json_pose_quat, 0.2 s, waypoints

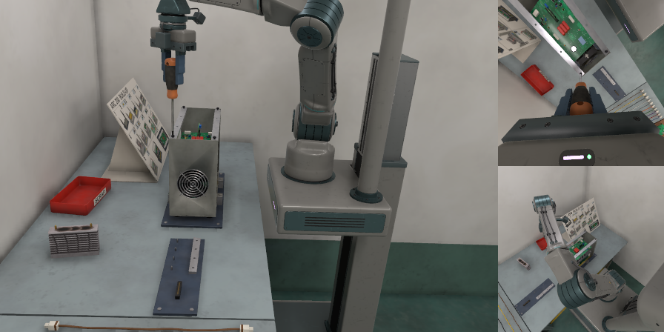R 451 108 405, 0 0 -100, -79 61 0, 31. Base. Camera 320 1250 639, -6 -92 -38, -100 4 6
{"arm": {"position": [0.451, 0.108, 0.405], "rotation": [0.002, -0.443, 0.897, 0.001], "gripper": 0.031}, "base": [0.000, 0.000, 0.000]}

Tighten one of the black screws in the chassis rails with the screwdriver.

{"arm": {"position": [0.450, 0.108, 0.406], "rotation": [-0.003, -0.446, 0.895, 0.000], "gripper": 0.022}}
